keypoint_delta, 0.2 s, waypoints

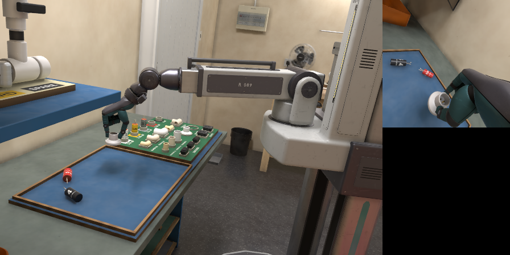R -229 384 1065, 0 100 -1, -100 0 -8, 10, tips 15 23 122, 16 64 122, 7 33 70, -8 29 64, -17 31 57. Base. Camera 1337, 3 30 95, 99 -11 0

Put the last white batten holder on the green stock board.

R495500561491500501511500504t501512497i502487497m500500500r500500499l500500501 B500500500
